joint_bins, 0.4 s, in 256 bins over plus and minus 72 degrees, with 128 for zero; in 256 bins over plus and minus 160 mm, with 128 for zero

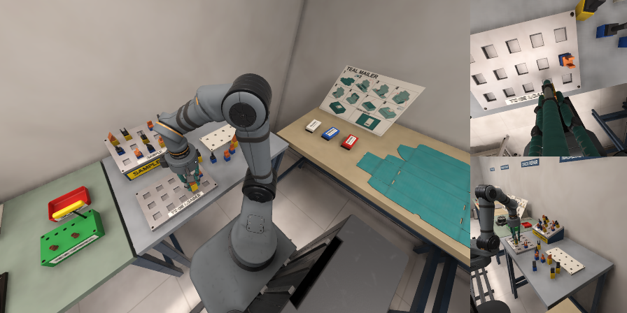R joints 50 -86 5 121 -17 63 -11, 383 38 79, 1 0 -100, 50 -86 0, 30. Torso joints 701. Base. Camera 0 119 653, 51 -42 -75, -64 -77 0

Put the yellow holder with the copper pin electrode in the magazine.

129 128 132 131 131 119 129 42 128 128 128 128
